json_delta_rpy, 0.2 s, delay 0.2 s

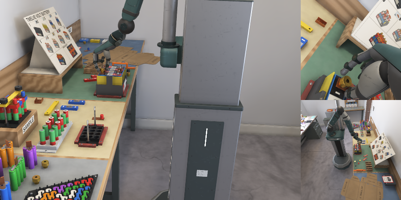R 144 477 954, 1 0 -100, 19 98 0, 7, tips 1 31 124, 29 61 126, 6 45 70. Base. Camera -1415 192 1431, 93 3 -37, 5 -100 4

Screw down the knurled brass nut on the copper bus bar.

{"arm": {"grip": 0.00, "thumb": {"thumb_x": 5.2, "thumb_y": 0.1, "thumb_z": -0.1}, "index": {"index_x": -1.2, "index_y": -2.1, "index_z": -0.5}}}
